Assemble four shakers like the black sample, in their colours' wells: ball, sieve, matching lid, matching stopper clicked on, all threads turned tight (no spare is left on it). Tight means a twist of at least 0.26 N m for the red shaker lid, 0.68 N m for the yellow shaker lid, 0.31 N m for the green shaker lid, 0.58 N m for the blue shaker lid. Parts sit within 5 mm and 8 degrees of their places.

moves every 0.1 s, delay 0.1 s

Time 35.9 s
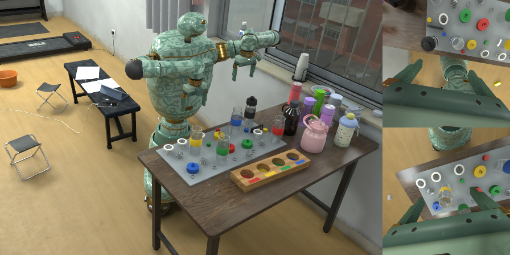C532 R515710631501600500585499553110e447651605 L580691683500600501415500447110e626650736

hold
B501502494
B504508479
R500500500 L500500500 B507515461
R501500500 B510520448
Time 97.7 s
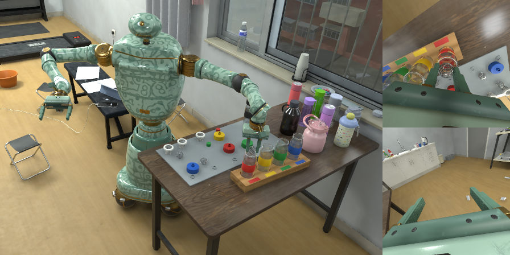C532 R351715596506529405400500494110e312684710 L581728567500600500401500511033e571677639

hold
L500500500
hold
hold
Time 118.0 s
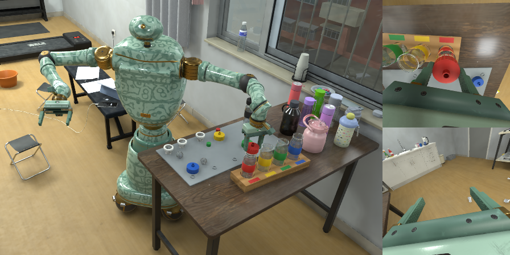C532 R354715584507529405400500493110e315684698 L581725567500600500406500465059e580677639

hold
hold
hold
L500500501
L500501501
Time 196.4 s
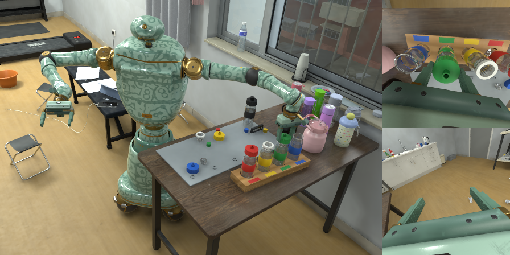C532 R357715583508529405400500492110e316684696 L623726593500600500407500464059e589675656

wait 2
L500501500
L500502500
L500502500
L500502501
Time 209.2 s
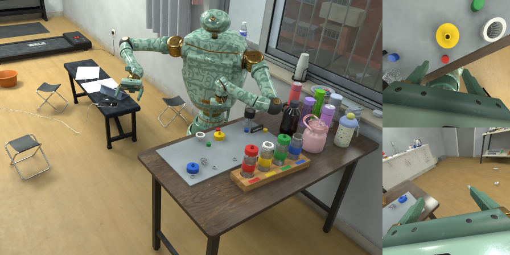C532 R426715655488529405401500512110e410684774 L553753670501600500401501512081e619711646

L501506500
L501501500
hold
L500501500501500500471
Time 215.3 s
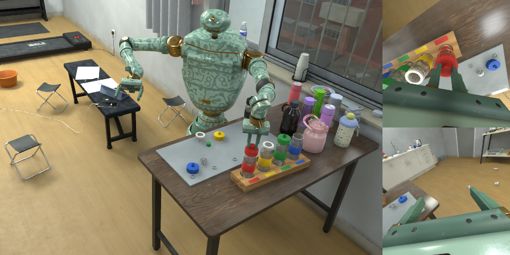C532 R426715655488529405401500512110e410684774 L581723567500600500401500511024e601680636

L500509500500500500500
L501512500
hold
L501512500
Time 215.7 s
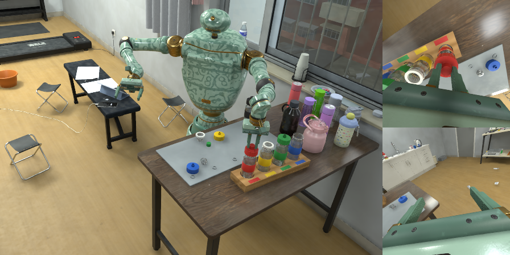C532 R426714655488529405401500512110e410684774 L581723567500600499401500511024e601680636

hold
hold
L500501499500500500500
hold
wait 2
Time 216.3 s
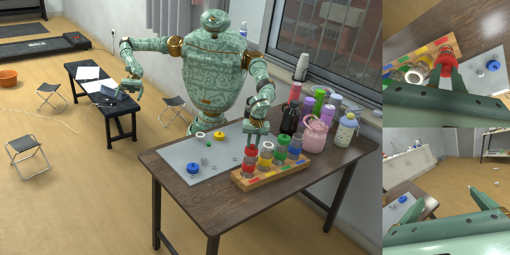C532 R426715654488529405401500512110e410684774 L581723567501600499401501511024e601680636

hold
hold
L500500500500500500500
hold
hold
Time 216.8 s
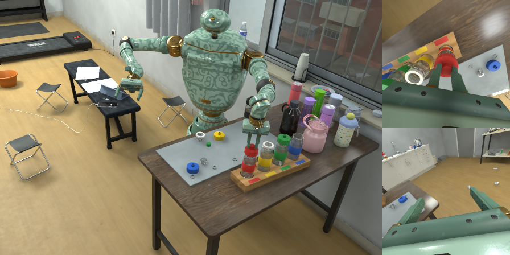C532 R426715655488529405401500512110e410684774 L581723567501600499401501511024e601680636

hold
L500500500500500500524
hold
hold
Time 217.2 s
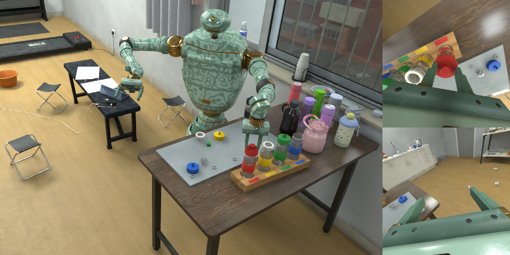C532 R426715655488529405401500512110e410684774 L581723567501600499401501511048e601680636

hold
hold
hold
L501493502501500501537
L501486504
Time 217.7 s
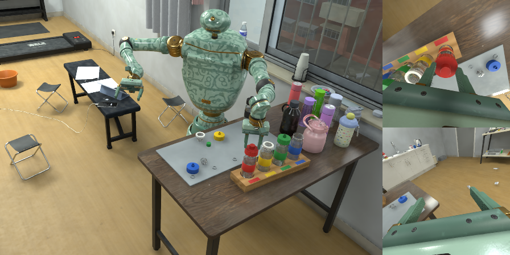C532 R426715655488529405401500512110e410684774 L581723567501600499401501511051e601680636

L497477514
L493475526
L490490538
L488509545
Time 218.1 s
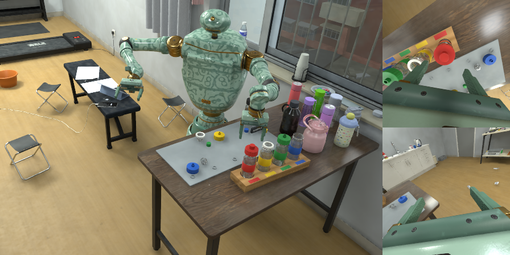C532 R426715655488529405401500512110e410684774 L578714574500600499401500511085e607680636

L487520549501500500500
L486523550
L486523550
L486523550
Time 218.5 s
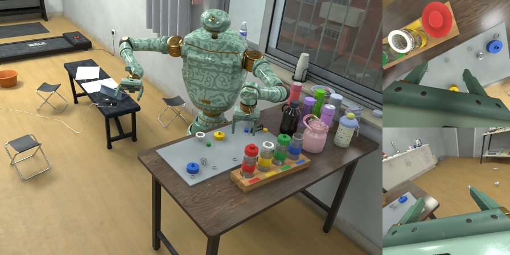C532 R426715655488529405401500512110e410684774 L573722594500600498401501511085e622688640

L486523549
L486523549
L485523549
L485523549e504514505
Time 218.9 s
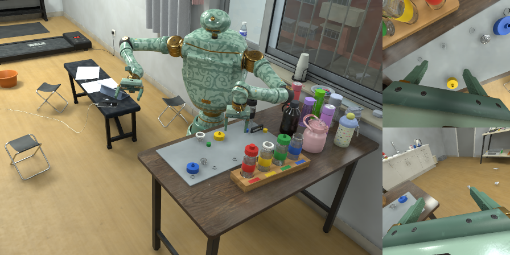C532 R426715655488529405401500512110e410684774 L567731614500600499401500511085e629692643

L486523549501499500500e501515504
L486523549e498515503
L485523549
L485523549
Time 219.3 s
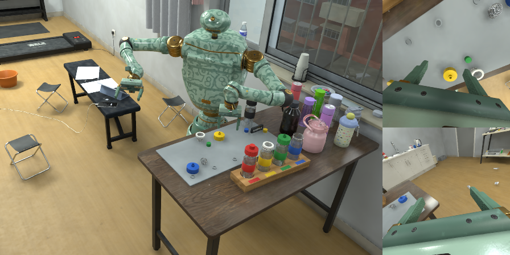C532 R426715655488529405401500512110e410684774 L560742636500600499401501510085e629699645

L486522547
L488522541
L492522527
L497521512501500501500e499520508
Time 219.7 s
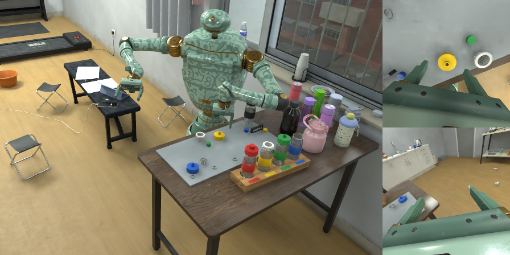C532 R426715655488529405401500512110e410684774 L554751652500600500401500510085e625705646

L500514504
hold
hold
hold
L499507498
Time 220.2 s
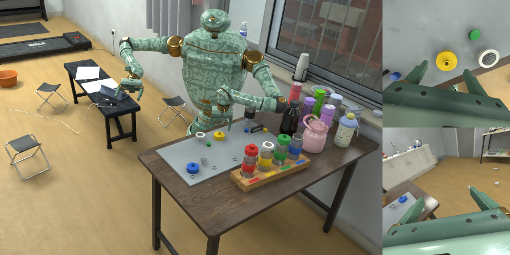C532 R426715655488529405401500512110e410684774 L554755653500600501401499510085e626709647

L499516497
L500522498
L500523500
L500520501
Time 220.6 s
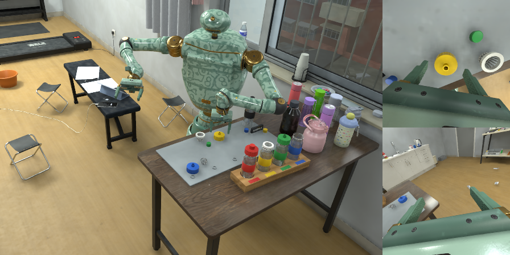C532 R426715655488529405401500512110e410684774 L554760652500600501401499510085e626712649

L500514501
L500507500
hold
hold
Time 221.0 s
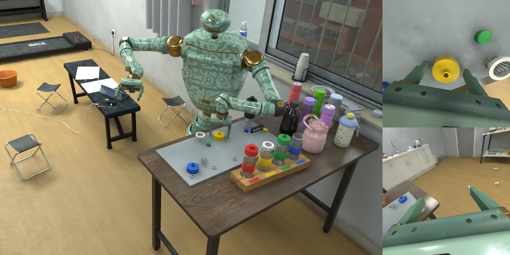C532 R426715655488529405401500512110e410684774 L554767652500600501401500510085e626716651

hold
L500500501500500500460
L501500501500500500460
L501500500500500500460
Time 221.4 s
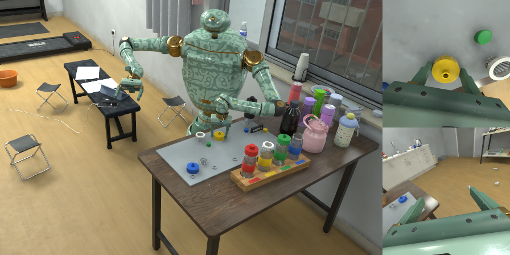C532 R426715655488529405401500512110e410684774 L554767652499600501401499510059e626716651

L500499500500500500490
L500499500500500500490
L500500501500500500490
hold
hold
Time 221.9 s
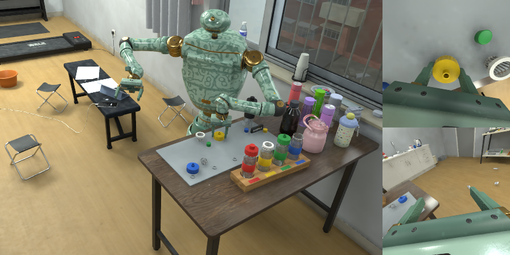C532 R426715655488529405401500512110e410684774 L554767653500600501401499510058e626716651

L500499500
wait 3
L500486500
L501471499500499500500
L503457497501497500500
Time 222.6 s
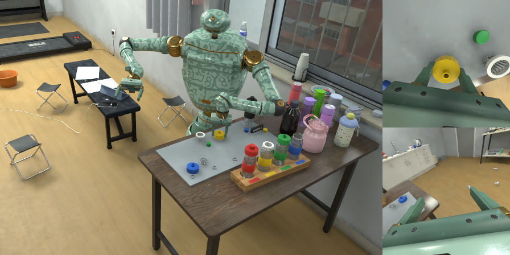C532 R426715655488529405401500512110e410684774 L554763652499600500401499510058e626715651

L505450494501494500500e502468486
L509447487500493500500
L514450480500493500500
L519454471501493500500
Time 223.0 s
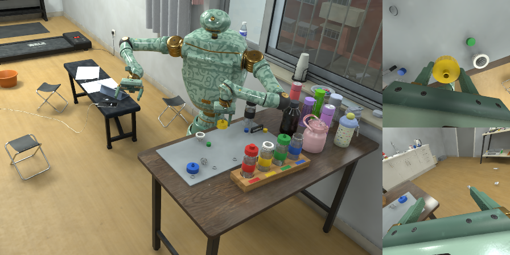C532 R426715655488529405401500512110e410684774 L557743648499600500400499502058e627702645

L523461465501493500500
L527471459500493499500
L529479456500493499500e518489507
L531484453500493500500
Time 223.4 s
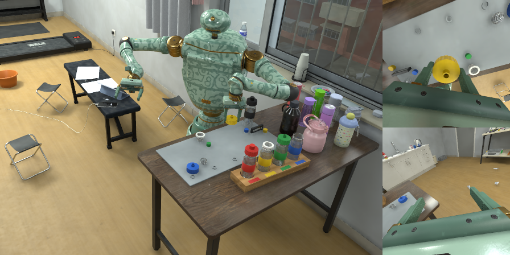C532 R426715655488529405401500512110e410684774 L567729633499600501400499492058e635689646

L532488452500493500500
L532490452499493499500
L531490453499492499500
L531490453499492500500
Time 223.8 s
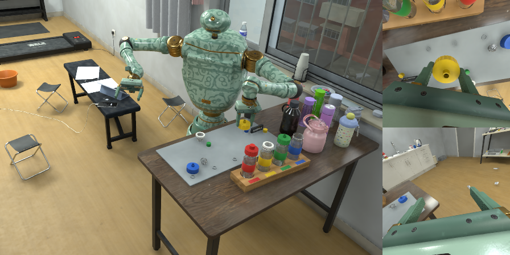C532 R426715655488529405401500512110e410684774 L580724614499600502402499482058e640687648

L532490452499493500500e495499497
L532490452499493499500e490498494
L530491453499493499500e484496490
L529491454499493499500e480496489
